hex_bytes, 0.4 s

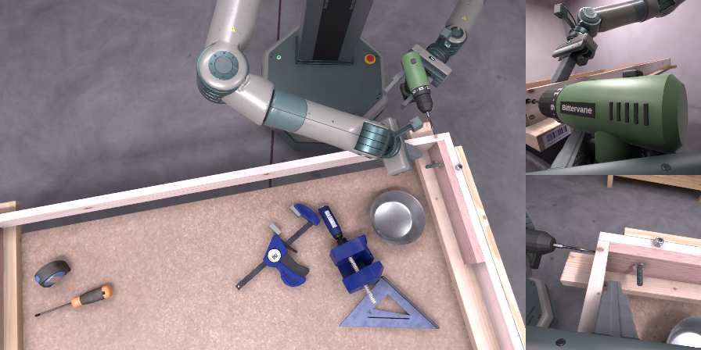R 389 988 340, 66 74 12, 18 -1 -98, 0. L 362 1017 521, -70 -2 -72, -72 2 70, 52. Camera 1050, -1 96 28, 100 1 0

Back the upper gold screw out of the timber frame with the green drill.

8017FF801800800800F5F7FE81E7E4800800800A93
